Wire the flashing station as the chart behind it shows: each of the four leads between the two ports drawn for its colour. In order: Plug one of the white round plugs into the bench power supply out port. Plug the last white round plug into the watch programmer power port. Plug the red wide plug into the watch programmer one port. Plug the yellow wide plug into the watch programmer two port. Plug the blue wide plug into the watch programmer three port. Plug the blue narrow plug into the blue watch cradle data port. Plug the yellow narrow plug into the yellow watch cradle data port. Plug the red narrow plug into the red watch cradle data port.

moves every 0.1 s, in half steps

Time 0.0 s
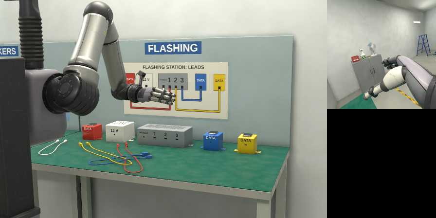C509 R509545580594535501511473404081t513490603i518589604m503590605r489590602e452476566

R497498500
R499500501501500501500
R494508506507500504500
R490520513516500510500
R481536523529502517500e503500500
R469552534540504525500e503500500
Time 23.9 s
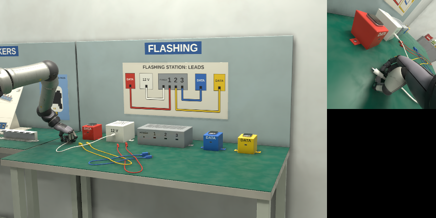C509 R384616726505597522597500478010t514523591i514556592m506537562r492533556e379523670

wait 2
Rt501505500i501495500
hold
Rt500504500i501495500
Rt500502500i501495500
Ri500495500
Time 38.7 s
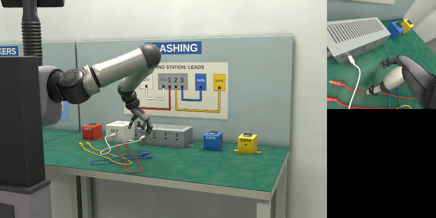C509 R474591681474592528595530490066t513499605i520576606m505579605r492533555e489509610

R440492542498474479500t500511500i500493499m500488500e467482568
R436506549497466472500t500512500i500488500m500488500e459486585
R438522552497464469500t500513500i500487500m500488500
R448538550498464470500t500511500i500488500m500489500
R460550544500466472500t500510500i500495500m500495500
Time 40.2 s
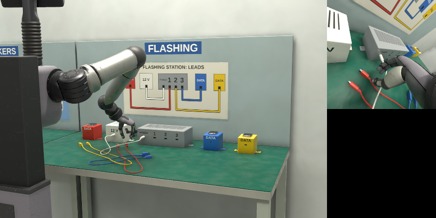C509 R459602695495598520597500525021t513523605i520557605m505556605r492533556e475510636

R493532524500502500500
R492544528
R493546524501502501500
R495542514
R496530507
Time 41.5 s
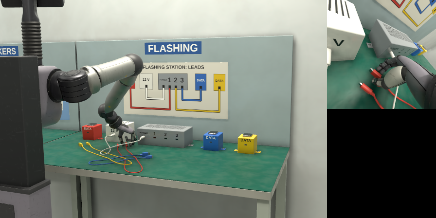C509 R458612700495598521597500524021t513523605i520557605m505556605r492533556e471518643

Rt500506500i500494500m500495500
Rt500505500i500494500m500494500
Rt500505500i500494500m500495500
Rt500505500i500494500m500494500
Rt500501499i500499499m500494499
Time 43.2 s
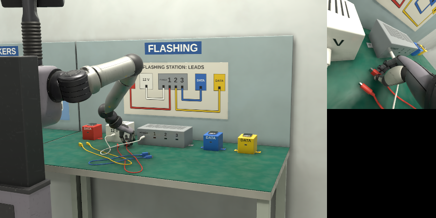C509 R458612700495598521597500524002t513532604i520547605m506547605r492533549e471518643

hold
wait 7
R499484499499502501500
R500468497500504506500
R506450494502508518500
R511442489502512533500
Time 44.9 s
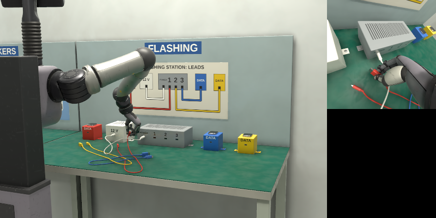C509 R463598696465590525594534510002t513532604i520547605m506547605r492532549e484512624

R532476464501518548500
R535484461501518548500
R538490461502520547500
R538496461502520547500
R538502461502520547500
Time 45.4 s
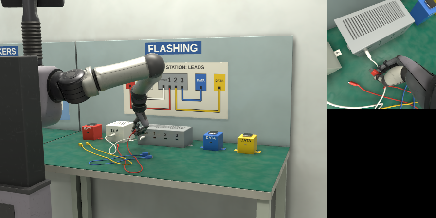C509 R470595687439571533575566498002t513532604i520547605m506547605r492532549e493517606

R536508463502518547500
R538512464502518547500
R536516466502518547500
R535520470502518547500
R531524474502518547500
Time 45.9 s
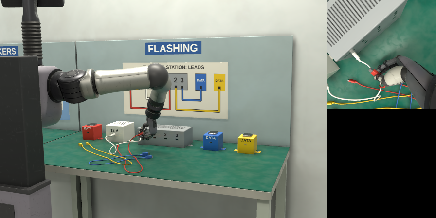C509 R477597681423547543549587491002t513532604i520547605m506547605r492532549e496526594

R529528478502518547500
R527530484502520547500
R523532491502520547500
R517532497502518541500
R513532504502514535500
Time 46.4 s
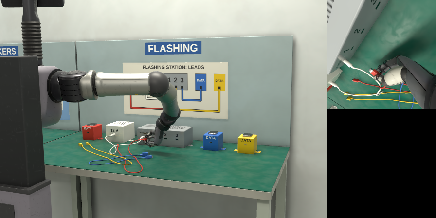C509 R482603679419521554517598488002t513532604i520547605m506547605r492532549e496533593

R509522506
R503512506502504513500
R500502503
hold
hold
hold
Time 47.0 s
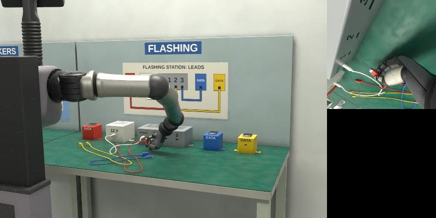C509 R483605679419514557509599488002t513532604i520547605m506547605r492532549e496536596

R506500520497502497500
R513500538496502496500
R521500553496502496500
R523500559e491522558
R521500556e489528551
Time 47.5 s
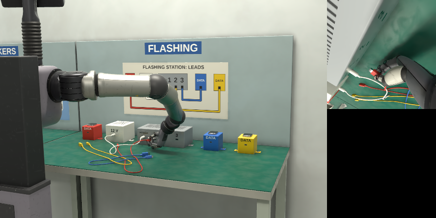C509 R486605687419516557510599486002t513532604i520547605m506547605r492532549e495536603

R519500549e489530548
R513498538e491526535
R510498530
R507498521
R506498517
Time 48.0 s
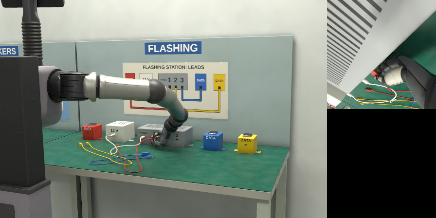C509 R490605695419517557510598486002t513532604i520547605m506547605r492532549e493541611

R503494517e495512514
R504494518e495512514
R505492521e495512514
R506490525e493510516
R506490528
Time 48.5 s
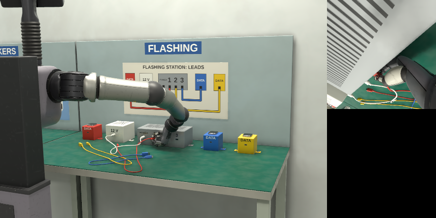C509 R490605696419517556510598485002t510533604i520547605m506548605r492532549e492544613

R506488531
R506488528
hold
R502488518
hold
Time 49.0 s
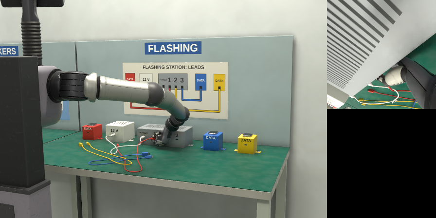C509 R491605698419517556510598485002t509534603i520548606m506549606r492532549e491544615

hold
hold
R499492507
R496494499
R493496493
R494496492
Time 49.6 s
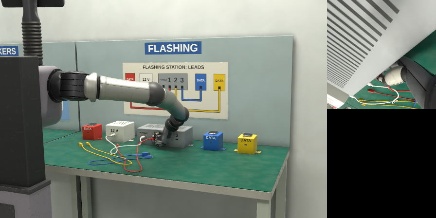C509 R491605697420517557510598485002t511534604i520548606m506549605r492532549e492544613

R493496493
hold
hold
hold
R494496497t505531482i496482492m498484491
R496496499t501511496i499494498m499494498
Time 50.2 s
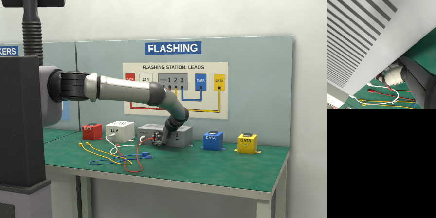C509 R491605697420517557510598486003t511534604i520548606m505549606r492532549e492543612

Rt500499500i500501500m501501500
R499498496t500498500i501502500m502502500
R507494490t500497500i500503500m501503500
R520490480t500496499i500503499m500503499
R526478470500496494500t500493500i499505499m500506499r500501503
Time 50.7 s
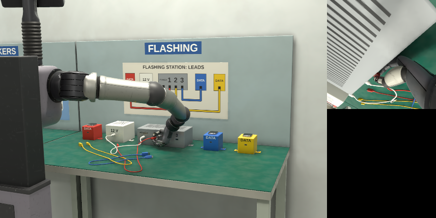C509 R493604695420517557510598486011t512529604i521553606m506554606r492532550e493543611

R526468464501492487500m499504499r500501504
R512462464504484476500t501496501i500502500m499501500r500502505
R498460470505480466500t501498501
R480460478505476460500i500499500r500501502
R466460484507474459500
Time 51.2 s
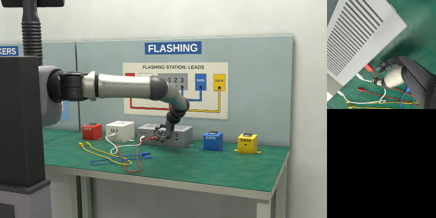C509 R494598689418531548531595491019t512524605i520555605m505555605r492534555e495537603

R450460488507474459500
R438462492506474456500
R422464497506474456500
R409466498506474456500
R397470503507474459500
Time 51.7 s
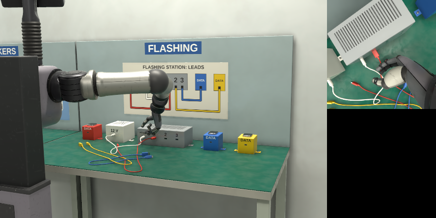C509 R480591687424554535559581504019t512524605i520555605m505555605r492534555e496531597

R387474504507474459500
R377480509507474459500
R369484512505474457500
R363490515505474457500
R359494519506474456500e472470601
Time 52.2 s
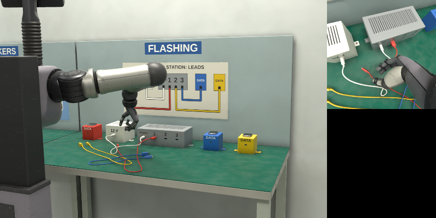C509 R454589689438575524578559519019t512524605i520555605m505555605r492534555e494525605

R357502520508474457500
R356506522508472457500
R357514523507472459500
R362518525507474459500
R369526526507474459500e393492633
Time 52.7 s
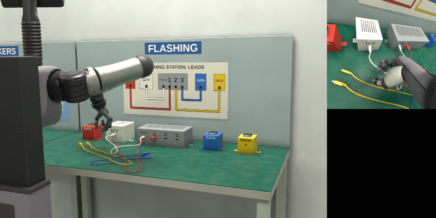C509 R426591694459589518587532537019t512524605i520555605m505555605r492534555e482519631

R380530526508474457500e381502622
R396536524507474459500e383510603
R414538522507476462500e388512584
R437536519507478465500e406516562
R458534515505482469500
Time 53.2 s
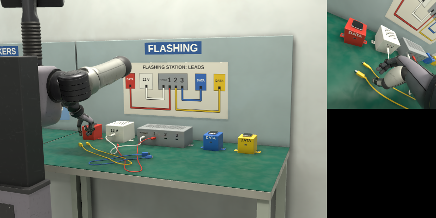C509 R409599699483597517584506553019t512524605i520555605m505555605r492534555e459520652

R476522510504488479500
hold
hold
hold
hold
R494512509500498500500t500498500i500502500m500501500
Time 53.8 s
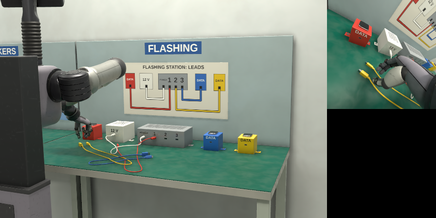C509 R407602700489598517583500556019t512524605i520555605m505555605r492534555e453522655

R488526519500496500500
R483542526499494501500
R485548527m500501500
R488546519
R493538510
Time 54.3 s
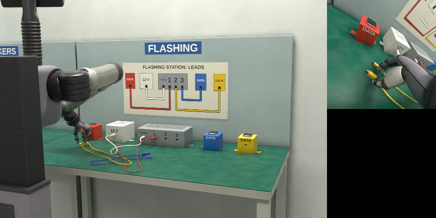C509 R404609704488598516581501559022t512522605i520557605m506557605r492534555e450527658

R496524504
hold
hold
R499500499
R499500499500498500500
hold
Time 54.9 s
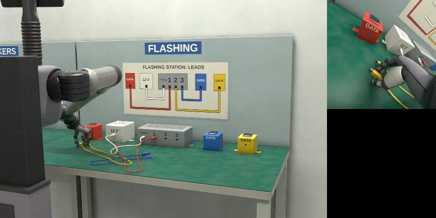C509 R404612705487598516581500559022t512522605i520557605m506557605r492534555e448529658

hold
Rt500506500i500495500m500495500
R499498499
Rt500506500i500495500m500495500
Rt500505500i500495500m500495500
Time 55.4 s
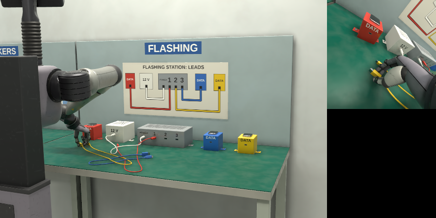C509 R404612705487598516580501559012t512528605i520552605m506552605r492534555e449529658

Rt500505500i500495500m500495500
R500498500t500505500i500495500m500495500
Rt500502500i500494500m500494500
Rt501509497i499495498m499496498
Rt503527487i497488494m499489493r500500498
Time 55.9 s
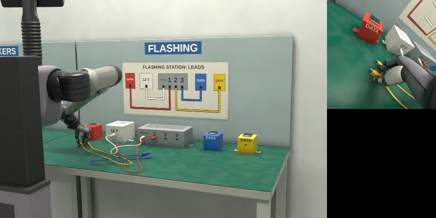C509 R404612705487598516580501559005t512530605i520547606m505548606r492534555e449529658

Rt506540475i496482490m498483488
Rt507542471i496480489m498481487r500500497
Ri496478489m498480488
Rt507539473r500500498
Rr500500498
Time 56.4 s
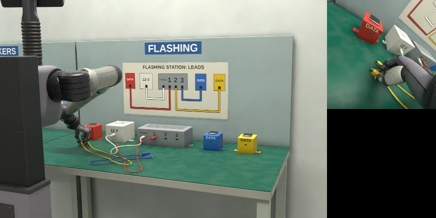C509 R404612705487598516580501559002t512533604i520548606m505548605r492534552e449529658

Ri496478488m498479487r500500498
hold
Rr500500498
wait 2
Ri496478488r500498500
hold
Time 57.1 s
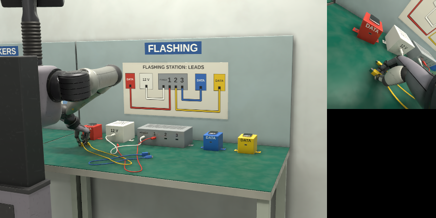C509 R404612705487598516580501559002t512533604i519547605m506548605r492533549e449529658

hold
hold
hold
hold
hold
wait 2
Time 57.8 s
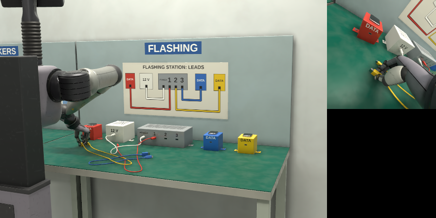C509 R404612705487598516580501559002t512533604i520547605m506548605r492532549e449529658

R501486499501502501500
R506470497500504506500
R518456493499510516500
R530450487495516526500
R545450482493522535500
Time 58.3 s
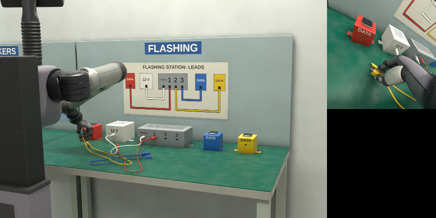C509 R407606703479596516583509554002t512533604i520547605m506548605r492532549e454525656

R556452477492524540500
R569456472492526540500
R582462468492526540500e608496415
R591468463492526540500
R600474460493526541500
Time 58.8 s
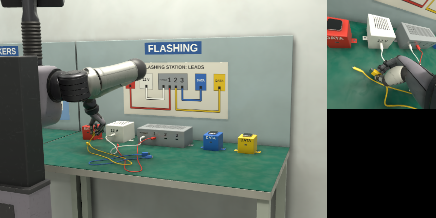C509 R422597698455588517586536537002t512533604i520547605m506548605r492532549e475523641

R605480458493526541500
R610486456491526541500
R614490455491524541500
R617494455492524540500
R620498454492526540500
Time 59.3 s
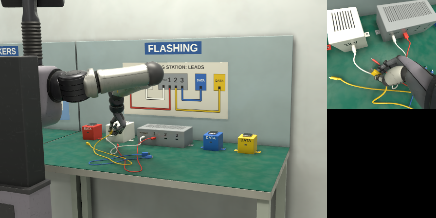C509 R443595690437574522577560521002t512533604i520547605m506548605r492532549e492525615

R621500453492526540500
R620504454492526540500
R618508456492526540500
R614512457492526540500
R610514462492526540500
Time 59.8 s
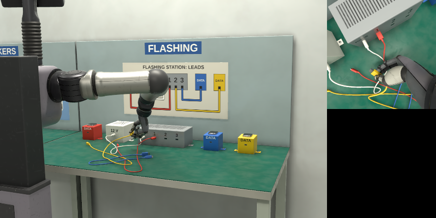C509 R469595680422553533557582503002t512533604i520547605m506548605r492532549e496531593

R604518465493524541500
R597520469495524540500
R589522472493526538500
R579524476492526540500
R566526481492526540500
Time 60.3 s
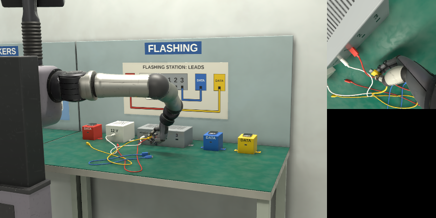C509 R489599674417532545531595490002t512533604i520547605m506548605r492532549e496534589

R554528488492524540500
R540528497495522534500
R528526502495520528500
R516518504496514518500
R507510504
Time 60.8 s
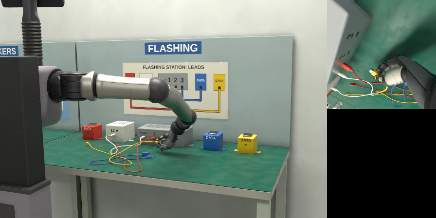C509 R496604674419516556508598484002t511533604i520547605m506548605r492532549e496538594

hold
R499500501500500500500
hold
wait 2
R506500520496498501500
R515502539490498504500
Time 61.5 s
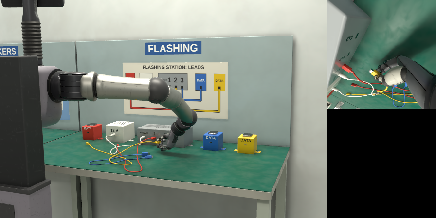C509 R497605675419515556507598483002t511533604i520547605m506548605r492532549e496539596

R521502556
R523500562e483532581
R521498556e481538571
R518498548e478534563
R512498537500500500500e480528553
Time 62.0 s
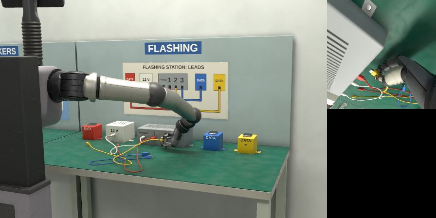C509 R501605686418516554505598479002t511533604i520547605m506548605r492532549e492544611

R509498528e482524547
R506498523e482520536
R504498518e483516531
R503496517e485514527
R503492520e483512529
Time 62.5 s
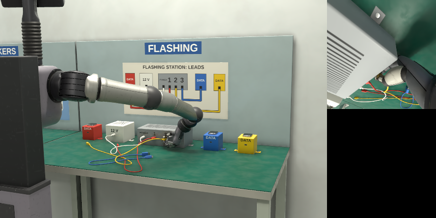C509 R503605690417516554505598479002t511533604i520547605m506548605r492532549e489548619

R503490523
R503490525
R505488530
R503490528
R500490523
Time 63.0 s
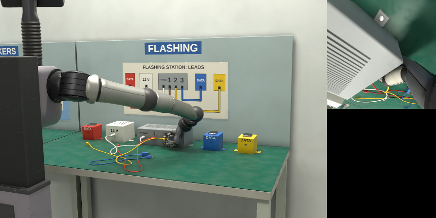C509 R504605692417517553505597478002t509535603i520548605m506550606r492532549e485551626

R500488520
hold
hold
hold
hold
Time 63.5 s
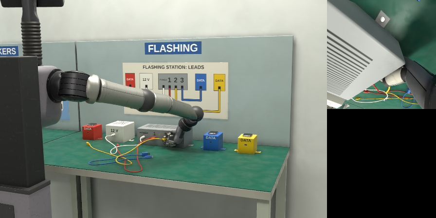C509 R504605693417517553505597477001t507536602i520548606m506551606r492532549e483552628

R496492504
R493494493
R491496489
R490496487
R491496489
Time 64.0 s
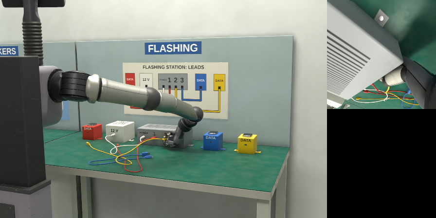C509 R504605692418516554505598479002t509535603i521548606m506550606r492532549e488549620

hold
hold
hold
R494496494t506530483i496482492m498482491
R496496496t502511496i498494498m499493498
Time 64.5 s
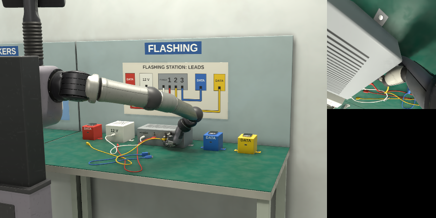C509 R504605692418516555505598479002t510535603i519549606m506550606r492532549e489549619

Rt500499500i501500500m501501500
R497498494t501498500i505501500m502503500
R507494487t500498499i501503499m501504499
R520490480499500499500t500497499i501503499m500504499
R529480470496502496500t501492500i500506499m500505499r500501503
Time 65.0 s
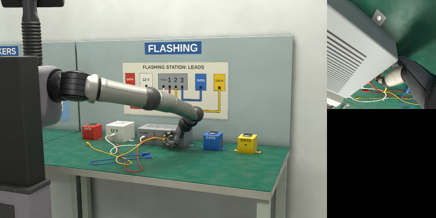C509 R505604690418516554505598479009t510531603i520553605m506554606r492532549e488549619

R532470461493504490500t501493501m499503500r500501504
R522462457484508482500t502495501i499502500m499500500r500501505e531456425
R509456456478512473500i499499500r500501504e537448410
R494454458474514466500t501499501
R482454458473516465500m500499500
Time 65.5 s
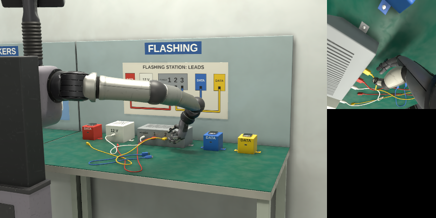C509 R509598682424533556516593467018t512524604i520555605m505556606r492533555e494541606

R471456458471516464500
R463458458471516464500
R454462458471516464500
R447466457470516465500
R441470457470516465500
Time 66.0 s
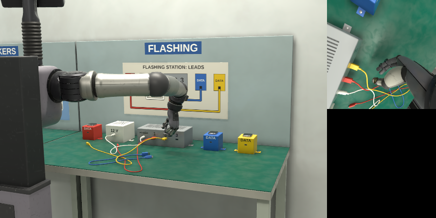C509 R503591673443562554534578447018t512524605i520555605m506555606r492533555e496533591

R437476456470518465500
R431482456471518464500
R429488456471518464500
R427494457470516465500
R430500460470516465500
